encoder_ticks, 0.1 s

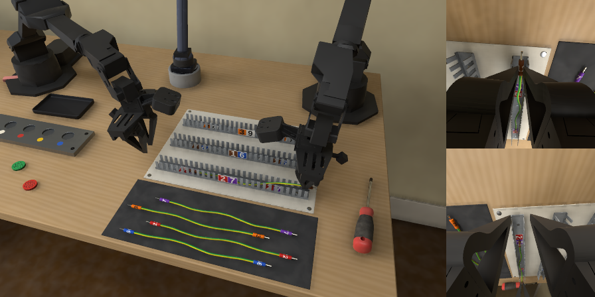R joints 54 48 47 6 78 -31, 386 19 54, -2 17 -99, -100 9 3, 26. L joints 12 14 108 5 58 -86, 432 372 37, -2 -7 -100, 99 -11 -1, 5. Camera 941 306 566, -74 -15 -66, -18 98 -2
2664,2596,2582,2121,2933,1690,26,2189,2213,3278,2106,2705,1064,5

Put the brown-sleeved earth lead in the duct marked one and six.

2664,2596,2582,2121,2933,1690,26,2246,2221,3264,2105,2704,1122,1
